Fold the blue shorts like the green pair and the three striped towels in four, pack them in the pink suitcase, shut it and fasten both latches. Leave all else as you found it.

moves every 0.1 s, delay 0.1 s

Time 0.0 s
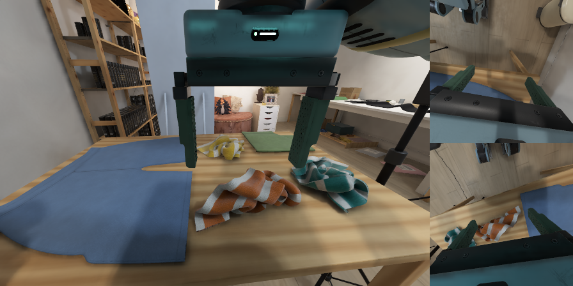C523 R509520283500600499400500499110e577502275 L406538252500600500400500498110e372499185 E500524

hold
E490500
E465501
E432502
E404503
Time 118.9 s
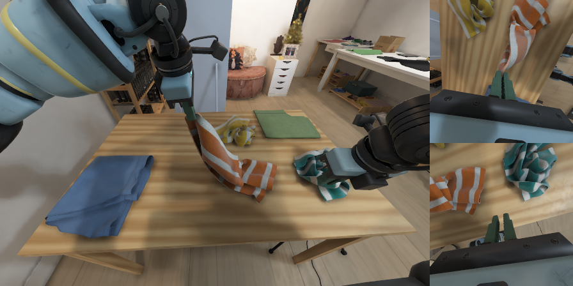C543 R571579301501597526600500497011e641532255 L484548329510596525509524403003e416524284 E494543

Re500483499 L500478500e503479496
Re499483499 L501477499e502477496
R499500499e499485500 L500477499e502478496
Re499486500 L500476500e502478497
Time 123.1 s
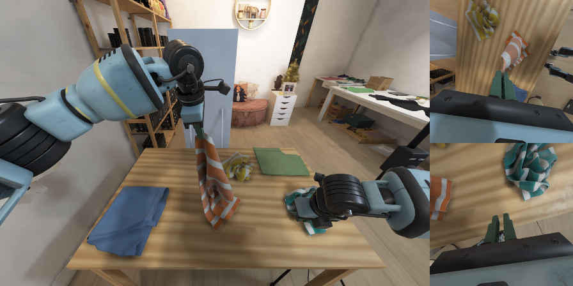C534 R573619314502596526600500493011e638544263 L488557346511596524504524403003e421530295 E497534

R487496515509486507500
R487496516509486506500
R486496515510486506500
R486495515510485507500e502499495
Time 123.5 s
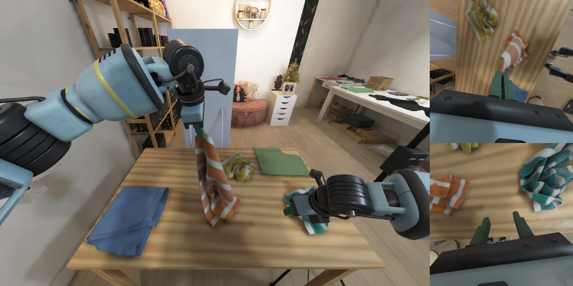C534 R568618320488593536599508512050e639545261 L488557346511596524504524403003e421530295 E497534

R487495515509485507500
R487494515509486507500
R486496513509486507500 L500501500
R486495514510486507500
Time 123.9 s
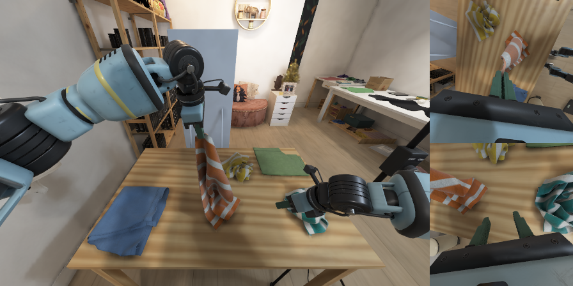C534 R562616327468584544592515537050e640546260 L488558346511596524504524403003e421530295 E497534

R486495514510485506500
R487495513509485506500
R486495513509486507500
R487495513509486507500
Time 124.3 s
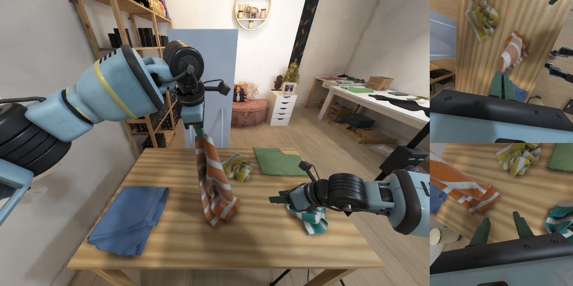C534 R556614333451574546580517558050e639547261 L488558346511596524504524403003e421530295 E497534

R488496511508487506500
R489495511508487506500
R489495511508488505500
R490496511508488505500
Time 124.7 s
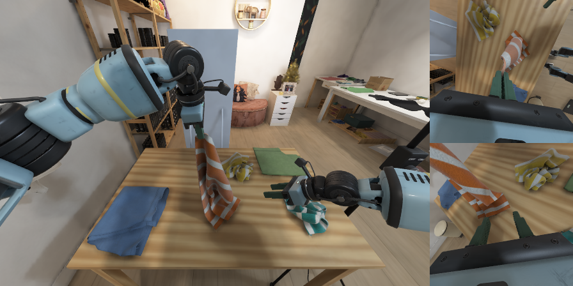C534 R550612338435563543565516574050e637547265 L488558346511596524504524403003e421530295 E497534

R489496511508488505500e498525502
R489496511509487506500e497531501
R489495511510486506500e494530503
R488494512510485506500
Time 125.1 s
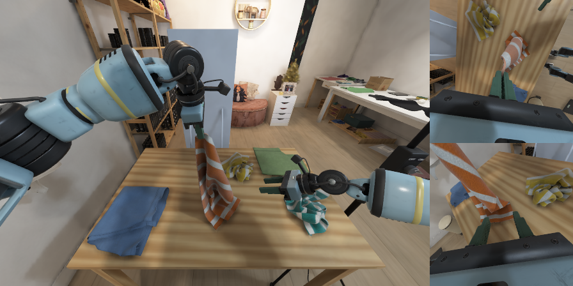C534 R545610342423552537549511586050e635558266 L488558346511596524504524403003e421530295 E497534

R487494512510485506500
R487495511510485507500
R489495510509487506500
R494497506505493503500
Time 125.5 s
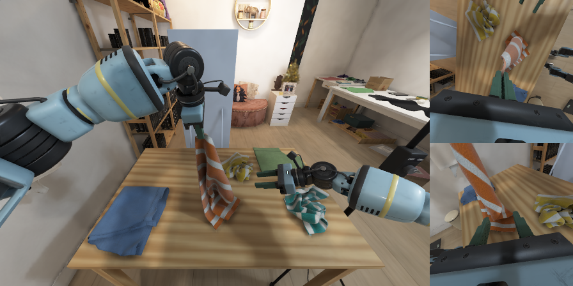C534 R540608347412539525528502596050e630569271 L488558346511596524504524403003e421530295 E497534

hold
hold
hold
hold
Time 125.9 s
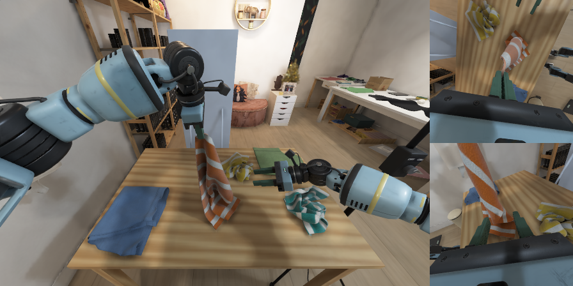C534 R539608348410537523525500597050e629569272 L488558346511596524504524403003e421530295 E497534

hold
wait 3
R500497500 L500493501501508502500
R500494500 L499487502503515503500
R500492500 L499484503505517503500
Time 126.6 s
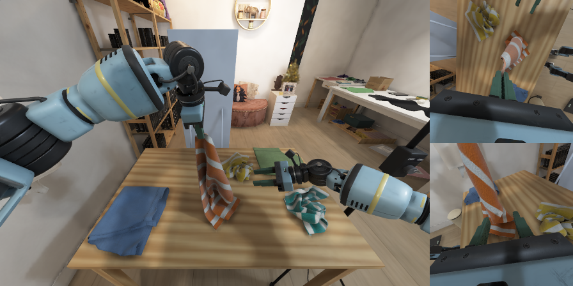C534 R539607348410538523525500597050e629569272 L488557346511596524500524403003e421529295 E497534

R500493499 L498485503505517503500
R500493499 L498484503505518504500
R500493500 L499484503505518504500
R500493500 L499484503505517504500
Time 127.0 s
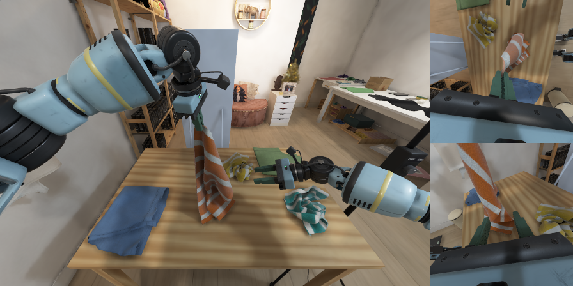C534 R539604348410538523525500597050e630567271 L487549348513595528470531410003e421526294 E497534

R500493500 L499484503506517504500
R500493500 L499484502506518504500
R500493500 L499485502506518505500
R500493500 L499485503505517505500
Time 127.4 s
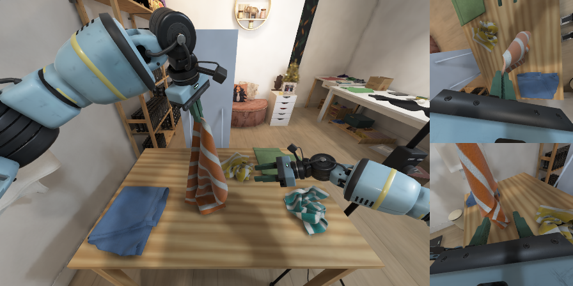C534 R539601348410538523525500597050e630566271 L487543349515593533446536423003e420523293 E497534

R500493500 L499484503505517505500
R500493500 L499484503506517505500
R500493500 L499484503506517505500
R500493500 L499484503506517505500
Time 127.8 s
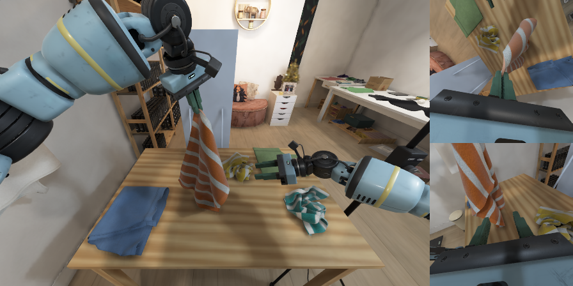C534 R539598348410538523525500597050e631564271 L486536350517592537427536443003e420520292 E497534

R500493500 L499485502506517506500
R500493500 L499486502506516506500
R500493500 L499488502506516506500
R500493500 L500493501505517507500
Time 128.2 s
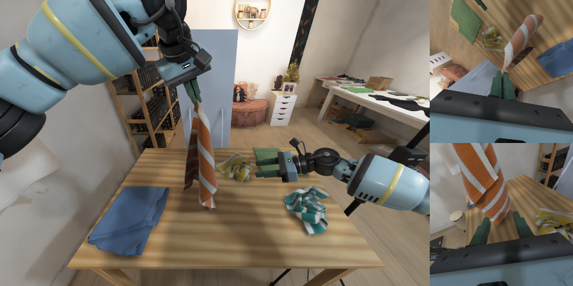C534 R539595348410538523525500597050e631563271 L486530351518590540412533465003e421517291 E497534

R500493500 L500498501504517508500
R500493500 L500500500503516508500
R500493500 L500500500503516507500
R500493500 L500500500503517507500
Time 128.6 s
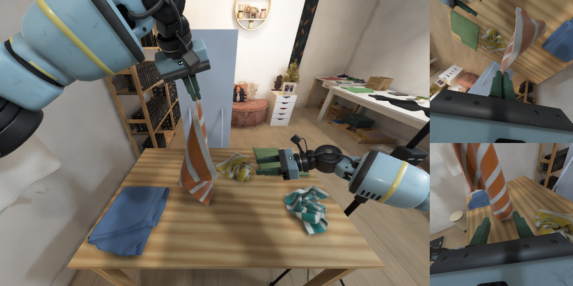C534 R539592348410538523525500597050e631562271 L486529351518589541404526487003e421516291 E497534

R500493500 L499500500504517508500
R500492500 L500500500504517508500
R500493500 L500500500503516507500
R500493500 L500500500503516507500
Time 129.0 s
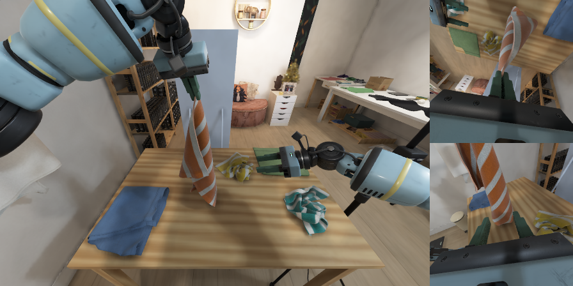C534 R539588348410538523525500597050e632561271 L486528351519589541402513516003e421516291 E497534

R500494500 L500500500503515507500
R500496500 L500500500502510505500
hold
hold
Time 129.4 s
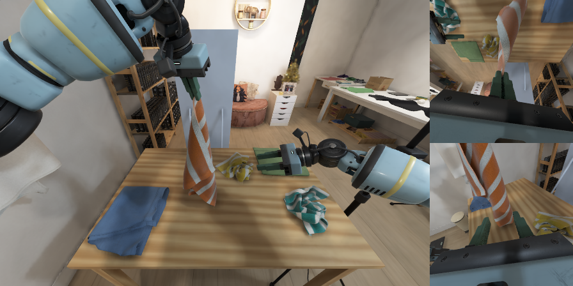C534 R539586348410538523525500597050e632560271 L486529351519589541405505532003e421516291 E497534

hold
hold
hold
hold
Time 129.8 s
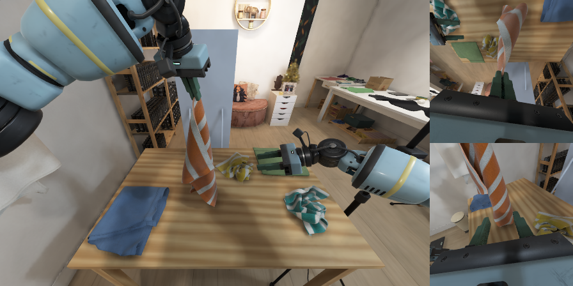C534 R539586348410538523525500597050e632560271 L486529351519589541406505533003e421516291 E497534

hold
hold
hold
hold
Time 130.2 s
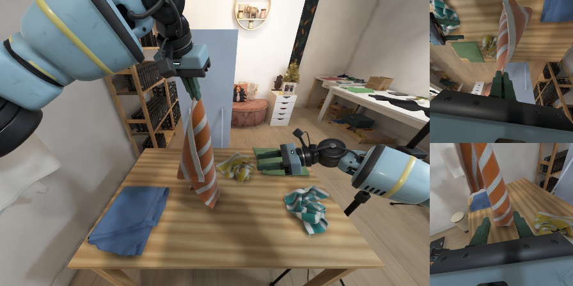C534 R539586348410538523525500597050e632560271 L486529351519589541406505533003e421516291 E497534

hold
hold
hold
hold
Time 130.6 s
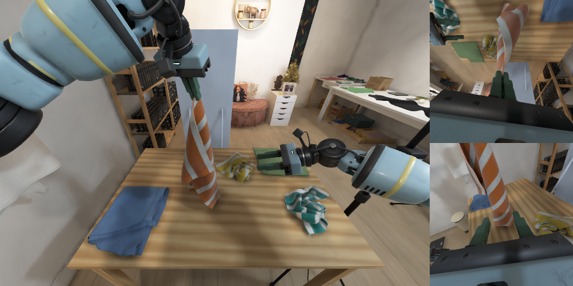C534 R539586348410538523525500597050e632560271 L486529351519589541406505533003e421516291 E497534

hold
hold
hold
hold
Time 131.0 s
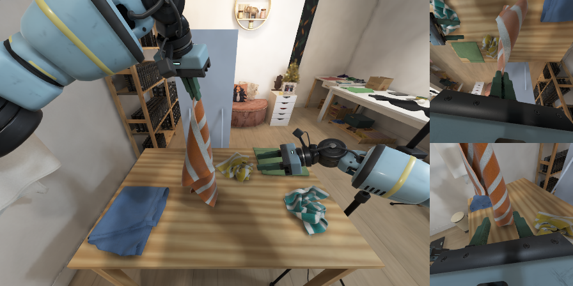C534 R539586348410538523525500597050e632560271 L486529351519589541406505533003e421516291 E497534

hold
hold
hold
hold
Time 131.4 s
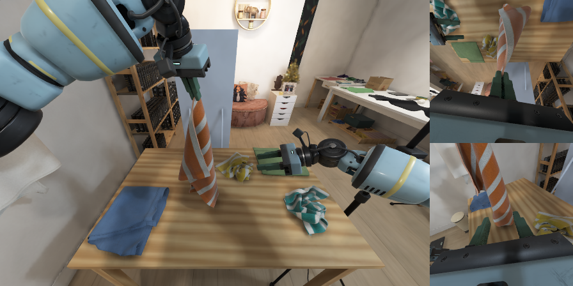C534 R539586348410538523525500597050e632560271 L486529351519589541406505533003e421516291 E497534

hold
hold
hold
hold
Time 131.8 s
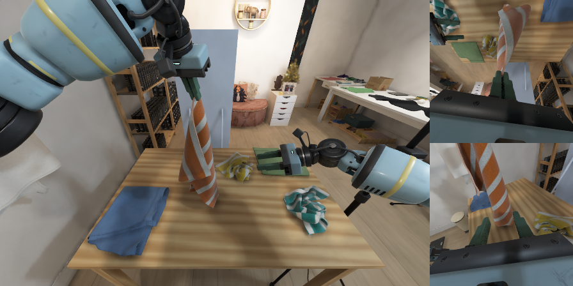C534 R539586348410538523525500597050e632560271 L486529351519589541406505533003e421516291 E497534

hold
hold
hold
hold
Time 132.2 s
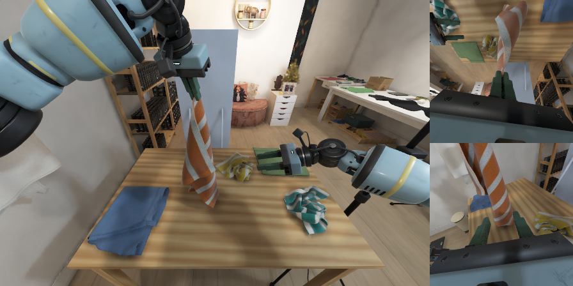C534 R539586348410538523525500597050e632560271 L486529351519589541406505533003e421516291 E497534

hold
hold
hold
hold
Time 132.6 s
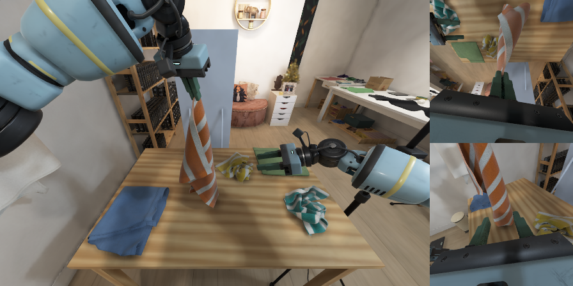C534 R539586348410538523525500597050e632560271 L486529351519589541406505533003e421516291 E497534

hold
hold
hold
hold
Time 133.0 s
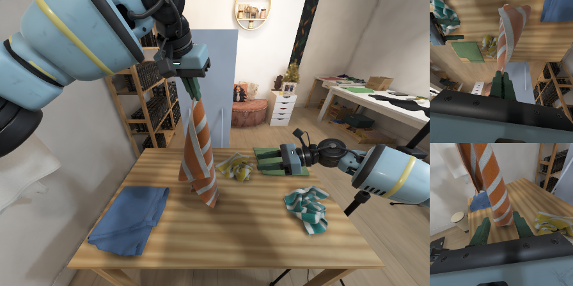C534 R539586348410538523525500597050e632560271 L486529351519589541406505533003e421516291 E497534

hold
hold
hold
hold
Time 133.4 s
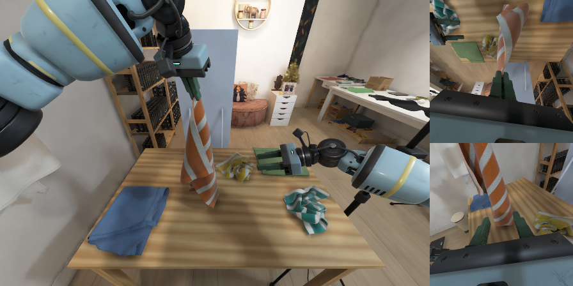C534 R539586348410538523525500597050e632560271 L486529351519589541406505533003e421516291 E497534

hold
hold
hold
hold
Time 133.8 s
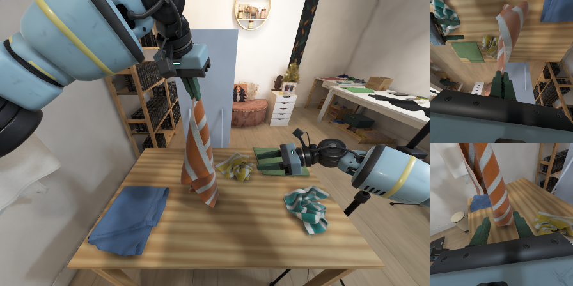C534 R539586348410538523525500597050e632560271 L486529351519589541406505533003e421516291 E497534

hold
hold
hold
hold
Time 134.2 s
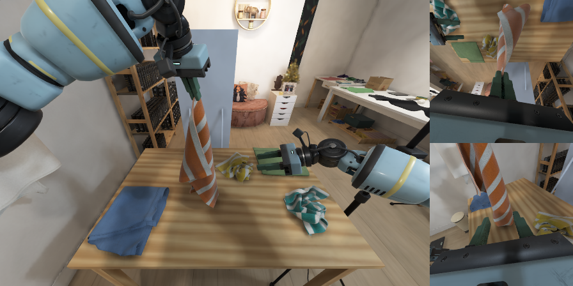C534 R539586348410538523525500597050e632560271 L486529351519589541406505533003e421516291 E497534

hold
hold
hold
hold
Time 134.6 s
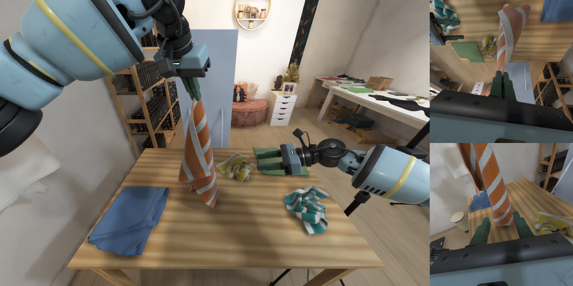C534 R539586348410538523525500597050e632560271 L486529351519589541406505533003e421516291 E497534

hold
hold
hold
hold
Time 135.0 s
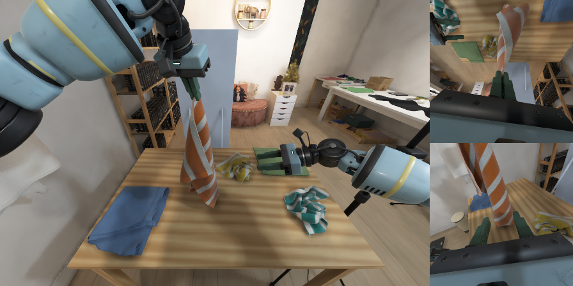C534 R539586348410538523525500597050e632560271 L486529351519589541406505533003e421516291 E497534

hold
hold
hold
hold
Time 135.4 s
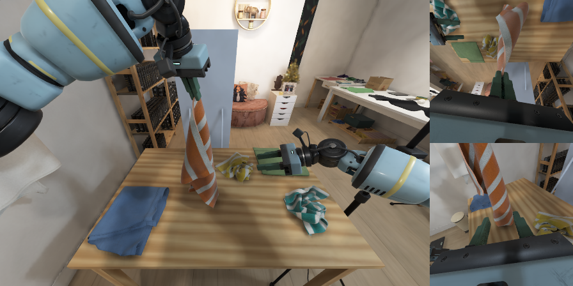C534 R539586348410538523525500597050e632560271 L486529351519589541406505533003e421516291 E497534

hold
hold
hold
hold
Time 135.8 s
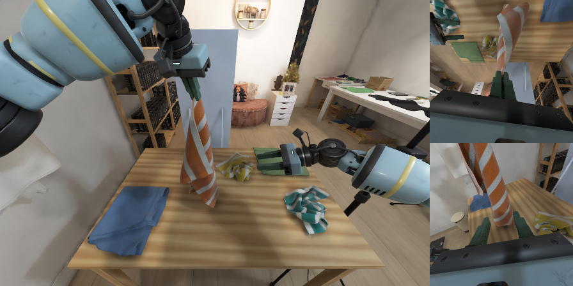C534 R539586348410538523525500597050e632560271 L486529351519589541406505533003e421516291 E497534

hold
hold
hold
hold
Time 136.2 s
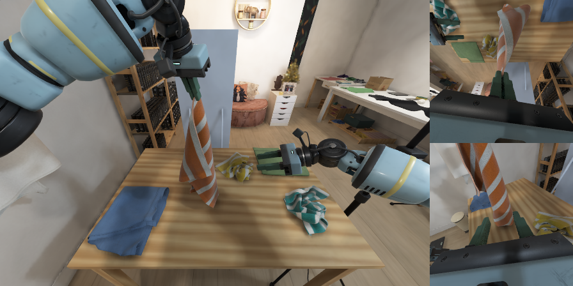C534 R539586348410538523525500597050e632560271 L486529351519589541406505533003e421516291 E497534

R498500500500499501486
R487501498500494504500
R475502497500489506500e485510517
R468503496500486507500
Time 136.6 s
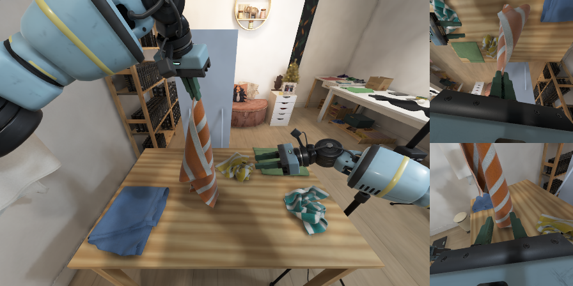C534 R534587347407533515517501599036e628563275 L486529351518589541406505533003e421516291 E497534

R468501497500486507500
R469502496500486508500
R469502495500486508500
R469503495500486507500
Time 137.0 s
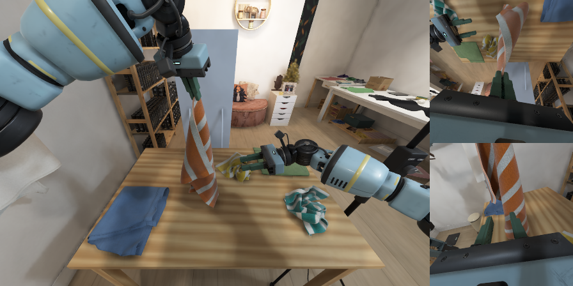C534 R520588345403522495495502600036e617570284 L486529351518589541406505533003e421516291 E497534

R469502496500487507500
R469502497500487508500
R472502497500487507500
R483502497500492504500
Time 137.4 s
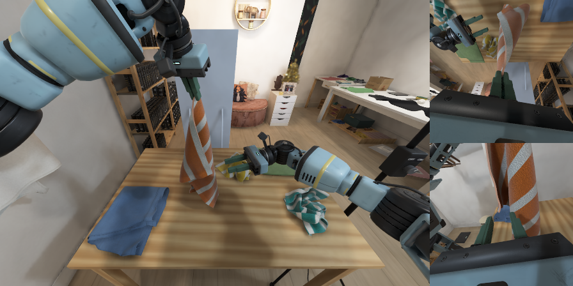C534 R509588344403513478478500598036e606574290 L486529351518589541406505532003e421516291 E497534

R494500499
hold
R501500500500500500500
hold
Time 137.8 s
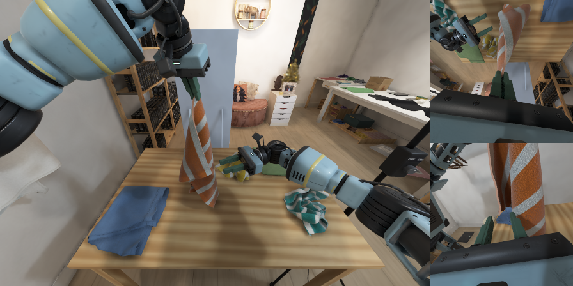C534 R506589343404510473473500596036e600576293 L486528351519589541406505533003e421516291 E497534

hold
hold
hold
hold
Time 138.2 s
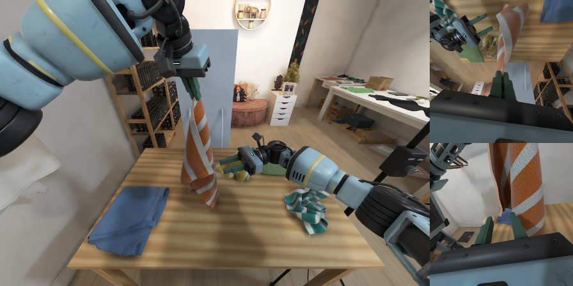C534 R506589343404510473473500596036e600576293 L486529351519589541406505533003e421516291 E497534

hold
hold
hold
hold
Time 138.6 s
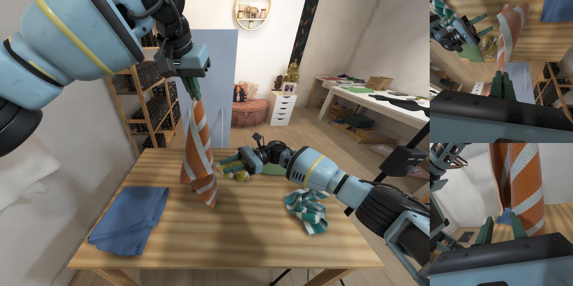C534 R506589343404510473473500596036e600576293 L486529351519589541406505533003e421516291 E497534

hold
hold
hold
hold
